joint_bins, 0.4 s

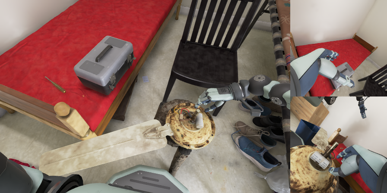R joints 114 43 27 91 -20 -58 -93, 449 -155 160, -20 40 -90, -5 91 41, 22, tips 12 15 105, 12 63 106, 6 37 62, -9 34 55. L joints 170 -13 -80 110 -77 -13 78, 419 377 562, 70 -58 -41, -54 -81 21, 81, tips 13 10 103, 18 -89 104, 3 -89 105, -11 -90 102. Torso joints 352. Camera 123 12 670, 55 10 -83, 18 -98 0

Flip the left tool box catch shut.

163 134 132 121 137 99 154 71 128 128 128 128 128 128 128 128 128 128 128 128 128 128 128 128 128 128 128 255 128 128 128 128 128 128 128 128 128 128 128 128 128
